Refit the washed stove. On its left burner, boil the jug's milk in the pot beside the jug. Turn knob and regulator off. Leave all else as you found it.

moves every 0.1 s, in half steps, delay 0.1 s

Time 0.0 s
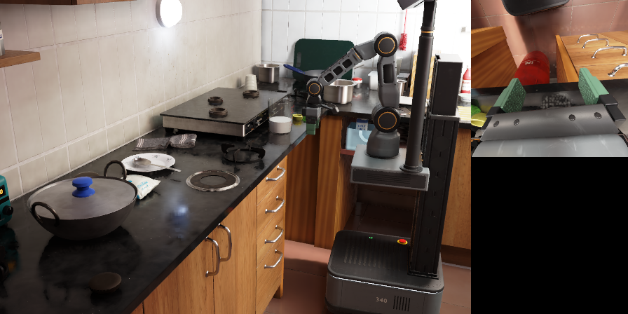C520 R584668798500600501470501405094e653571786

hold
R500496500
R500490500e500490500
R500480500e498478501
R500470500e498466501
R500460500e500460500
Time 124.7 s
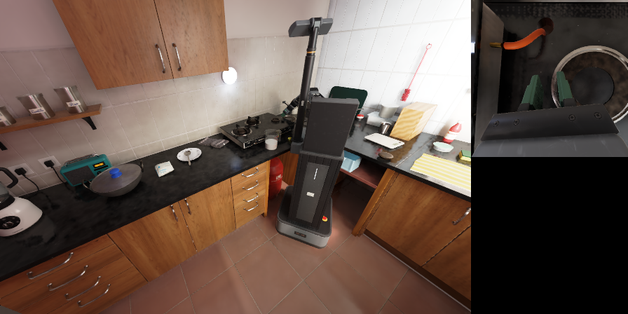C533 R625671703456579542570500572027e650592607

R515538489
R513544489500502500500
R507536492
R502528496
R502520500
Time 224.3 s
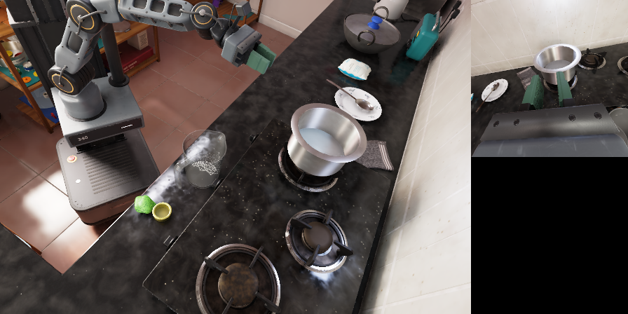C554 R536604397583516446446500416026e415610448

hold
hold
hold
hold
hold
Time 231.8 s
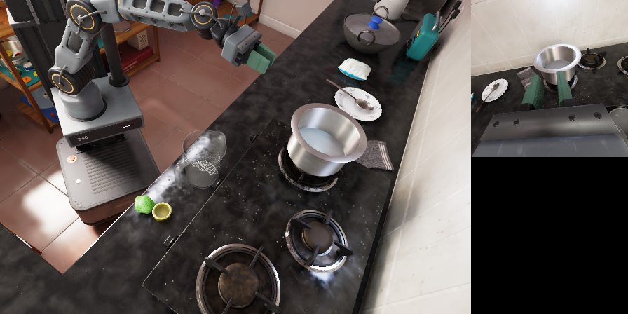C554 R536603397583516446446500416026e415610448

hold
hold
hold
hold
hold
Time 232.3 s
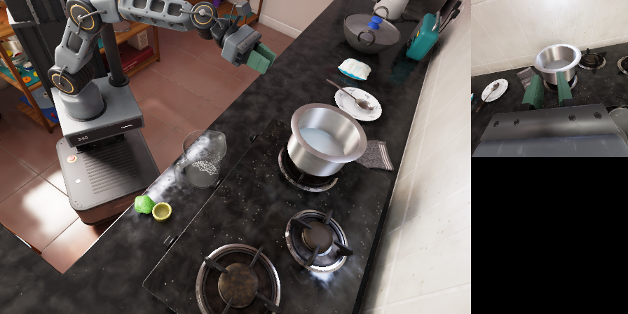C554 R536603397583516446446500416026e415610448

hold
hold
hold
hold
hold
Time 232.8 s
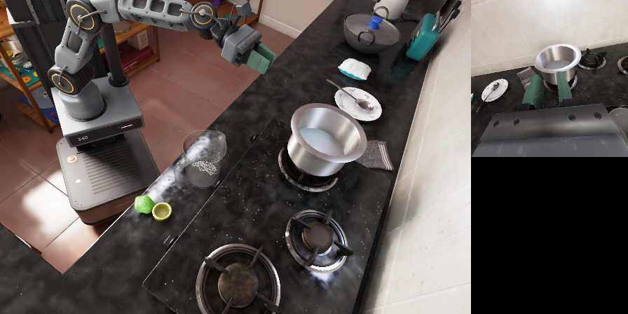C554 R536603397583516446446500416026e415610448

hold
hold
hold
hold
hold
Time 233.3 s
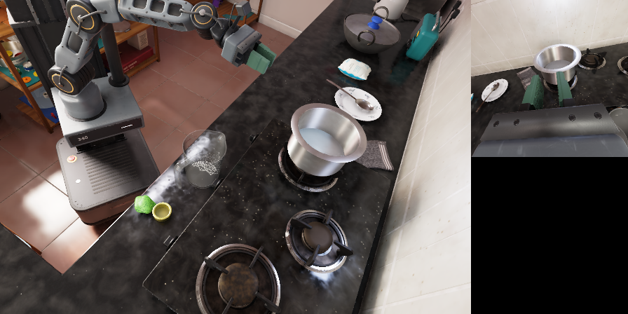C554 R536603397583516446446500416026e415610448

hold
hold
hold
hold
hold
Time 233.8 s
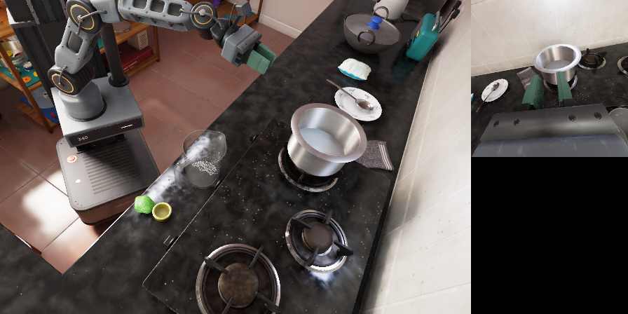C554 R536603397583516446446500416026e415610448

hold
hold
hold
hold
hold
